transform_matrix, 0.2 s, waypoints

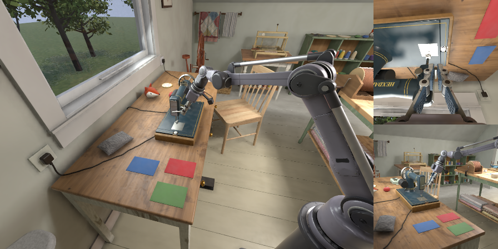R 674 76 190, 33 26 -91, -64 77 -1, 7. Camera 74 434 640, 67 -42 -61, -53 -85 0
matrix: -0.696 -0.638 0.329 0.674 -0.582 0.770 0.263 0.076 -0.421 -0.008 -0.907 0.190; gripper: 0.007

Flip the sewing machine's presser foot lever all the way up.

matrix: -0.695 -0.639 0.329 0.674 -0.583 0.769 0.264 0.076 -0.421 -0.008 -0.907 0.190; gripper: 0.025
